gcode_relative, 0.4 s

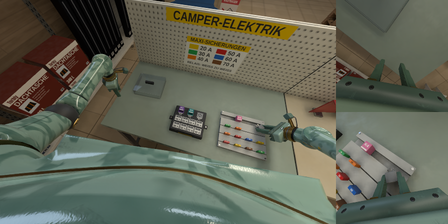R 410 -468 37, 44 39 -81, 67 -74 0, 27. L 482 383 96, 0 0 -100, -93 -37 0, 40. Base. Camera 82 11 686, 47 8 -88, 17 -99 0

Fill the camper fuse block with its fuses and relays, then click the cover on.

T1 G91 G1 X-0.4 Y0.7 Z29.9 A-0.3 B0.3 C0.2 S0.0
